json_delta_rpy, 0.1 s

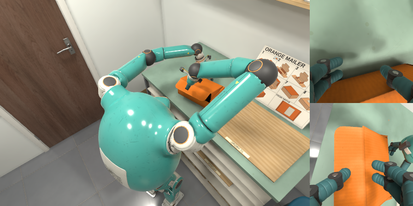R 407 3 201, 43 37 -82, 89 -1 46, 33, tips 0 -26 145, 12 24 147, -12 24 147. L 624 19 62, 16 -31 -94, -22 -94 27, 59, tips 0 39 146, 12 -37 147, -12 -38 146. Base. Camera -281 -439 979, 43 50 -75, 65 -75 -12

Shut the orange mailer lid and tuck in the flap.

{"right": {"position": {"x": -14.8, "y": 1.0, "z": -10.0}, "rotation": {"roll": -0.8, "pitch": -3.9, "yaw": -0.8}, "grip": 0.12}, "left": {"position": {"x": -0.5, "y": -0.3, "z": -0.1}}}
